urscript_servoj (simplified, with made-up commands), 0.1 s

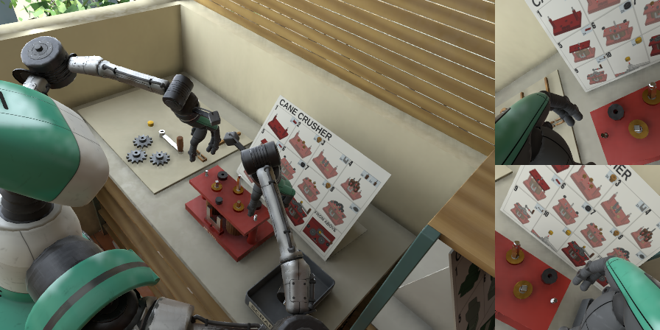R joints 94 58 -62 118 74 -97 61, 491 -191 187, -20 6 -98, 97 -10 -21, 59, tips 15 10 125, 23 85 126, 6 84 125, -10 40 67, -21 39 60. L joints 129 33 -102 104 89 -80 75, 513 48 192, -21 -4 -98, -98 -6 21, 59, tips 15 -9 124, 24 -84 126, 6 -84 125, -10 -41 67, -21 -39 59. Torso joints 180. Base. Camera 9 -489 846, 59 44 -68, 66 -74 9
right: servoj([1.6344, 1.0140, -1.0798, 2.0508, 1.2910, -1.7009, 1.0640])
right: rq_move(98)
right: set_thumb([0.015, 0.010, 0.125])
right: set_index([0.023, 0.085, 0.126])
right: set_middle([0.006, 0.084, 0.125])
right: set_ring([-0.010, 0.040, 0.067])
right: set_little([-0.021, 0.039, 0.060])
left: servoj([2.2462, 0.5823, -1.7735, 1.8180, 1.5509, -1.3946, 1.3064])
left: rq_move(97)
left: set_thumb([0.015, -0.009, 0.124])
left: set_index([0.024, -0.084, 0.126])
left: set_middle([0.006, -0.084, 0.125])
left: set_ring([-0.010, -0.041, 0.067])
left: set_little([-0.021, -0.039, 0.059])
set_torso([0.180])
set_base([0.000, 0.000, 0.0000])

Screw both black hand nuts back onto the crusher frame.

right: servoj([1.6060, 1.0318, -1.0622, 2.0516, 1.3069, -1.5965, 0.8936])
right: rq_move(115)
right: set_thumb([0.015, 0.013, 0.125])
right: set_index([0.023, 0.081, 0.126])
right: set_middle([0.006, 0.080, 0.125])
right: set_little([-0.021, 0.038, 0.060])
left: servoj([2.2439, 0.5823, -1.7816, 1.8248, 1.5293, -1.3250, 1.2286])
left: rq_move(119)
left: set_thumb([0.015, -0.014, 0.124])
left: set_index([0.024, -0.080, 0.125])
left: set_middle([0.006, -0.080, 0.125])
left: set_little([-0.021, -0.040, 0.059])
